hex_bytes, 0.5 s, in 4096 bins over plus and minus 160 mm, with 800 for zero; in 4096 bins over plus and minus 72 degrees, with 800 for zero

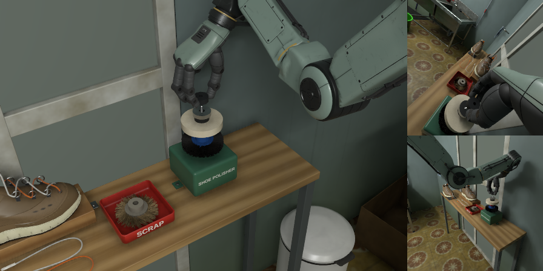R -17 584 908, 0 100 0, -85 0 -53, 27, tips 20 32 149, 31 77 150, 8 79 150, -13 52 67. Camera 827, -1 61 79, 100 2 0

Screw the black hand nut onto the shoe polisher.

807800884800800800E5C8127F8806800800800800800800800800800
